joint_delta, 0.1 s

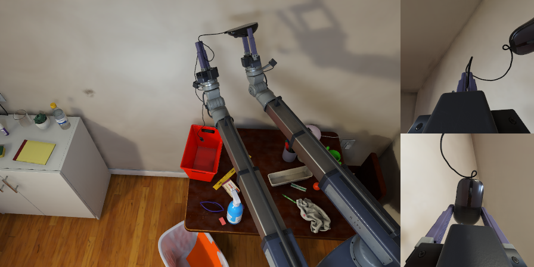R joints 14 160 154 0 58 -100, 865 -379 903, 51 -13 85, -77 37 52, 64. L joints -24 206 210 5 52 -28, 940 -204 887, 60 -18 78, -2 -98 -21, 2. Torso joints 963. Camera 189 416 1677, 45 -36 -81, -66 -75 -3

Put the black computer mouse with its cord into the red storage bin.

R496501501498500504490 L500490490512423506498
